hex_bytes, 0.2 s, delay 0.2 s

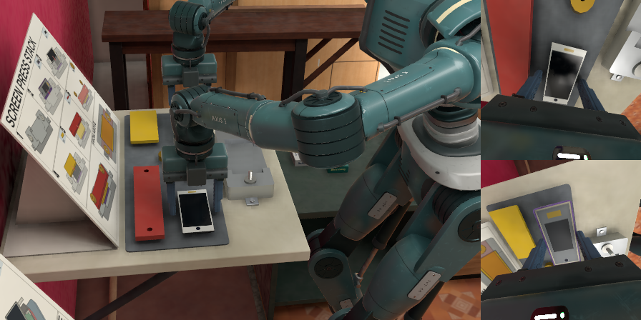R -86 698 1207, 0 100 1, 99 -1 16, 59. L -58 734 920, 0 100 0, 99 0 16, 70. Base. Camera 759, 2 57 82, 100 -3 0

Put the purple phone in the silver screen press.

60D9447F57DB81D8008BA8008008008008008005D1800800800
